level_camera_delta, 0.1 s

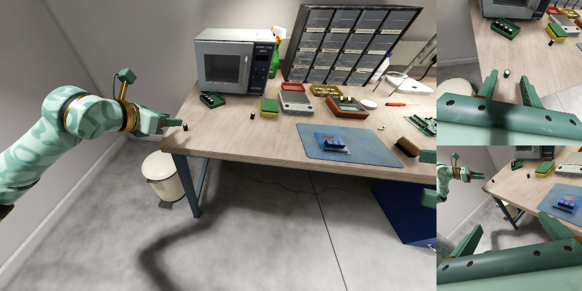R 301 175 109, -63 48 61, 74 14 65, 110. L -141 264 358, 47 56 68, 83 -1 -56, 44. Camera 340, 0 73 69, 100 0 0

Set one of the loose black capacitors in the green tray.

R500500500 L511524521499500500500
